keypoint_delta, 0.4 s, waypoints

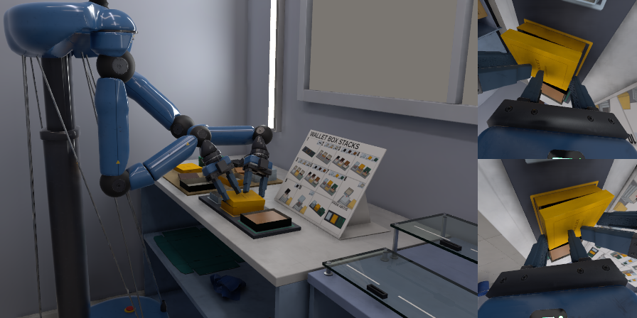R -21 438 1459, 49 84 -22, 78 -30 55, 41. L 56 443 1498, -15 81 -56, 86 39 34, 53. Base. Camera 513, 0 21 98, 100 -1 0

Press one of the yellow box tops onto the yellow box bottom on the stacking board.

R492508503516493501506492497 L487505502503494493509501498 B500500500
